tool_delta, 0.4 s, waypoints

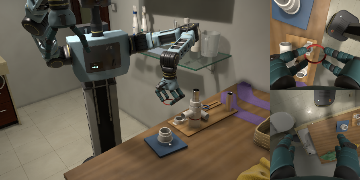R -238 213 774, 0 100 0, 93 0 36, 112, tips 19 -66 131, 19 66 131, -19 66 131, -19 -66 131. L 134 558 1000, 0 100 2, -71 -1 70, 36, tips 19 27 113, 19 -26 113, -19 -25 113, -19 25 113. Base. Camera 680, -2 43 90, 100 6 0

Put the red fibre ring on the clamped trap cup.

R500500500500500500500 L615433512501502489496t500499499i500502499m500502499r500497499 B500500500
